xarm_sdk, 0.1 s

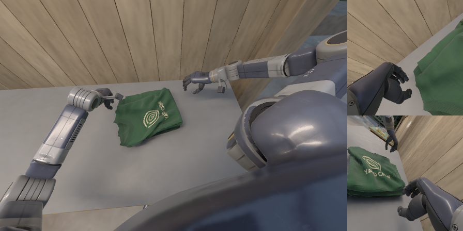R 486 -346 155, 23 23 -95, 67 67 32, 37, tips 15 22 124, 21 73 125, 4 76 125, -12 77 122, -28 79 109. L 599 63 150, 10 6 -99, -95 30 -8, 23, tips 16 -28 124, 21 -64 125, 4 -66 125, -13 -67 122, -28 -70 109. Base. Head -28 58. Camera 95 -34 687, 46 -25 -85, -47 -88 0
right.set_servo_cartesian([485.9, -346.1, 155.3, 161.2, -0.2, 135.1])
right.set_gripper_position(331)
right.move_thumb(15.2, 22.0, 124.1)
right.move_index(21.0, 72.8, 125.2)
right.move_middle(4.4, 76.0, 125.0)
right.move_ring(-12.3, 76.9, 121.7)
right.move_little(-27.6, 79.2, 108.9)
left.set_servo_cartesian([599.2, 63.0, 150.1, -175.5, 4.8, -107.4])
left.set_gripper_position(202)
left.move_thumb(15.6, -27.6, 123.7)
left.move_index(20.8, -64.4, 124.6)
left.move_middle(4.5, -66.5, 124.9)
left.move_ring(-12.8, -67.3, 121.8)
left.move_little(-27.7, -69.7, 109.2)
base.move(0.0, 0.0, 0.0)
head.move(-28.0, 58.1)

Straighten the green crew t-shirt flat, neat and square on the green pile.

right.set_servo_cartesian([506.4, -331.7, 157.1, 162.7, 0.1, 137.1])
right.set_gripper_position(388)
right.move_thumb(15.2, 17.3, 124.6)
right.move_index(21.0, 75.8, 125.7)
right.move_middle(4.4, 77.0, 125.0)
right.move_ring(-12.3, 77.3, 121.7)
right.move_little(-27.5, 79.0, 108.9)
left.set_servo_cartesian([601.1, 59.6, 144.5, -175.8, 5.9, -105.9])
left.set_gripper_position(41)
left.move_thumb(16.6, -44.6, 118.7)
left.move_index(20.8, -56.4, 122.6)
left.move_middle(4.5, -62.5, 123.9)
left.move_ring(-13.0, -66.8, 121.8)
left.move_little(-27.6, -69.3, 109.2)
base.move(0.0, 0.1, 0.0)
head.move(-27.9, 58.1)
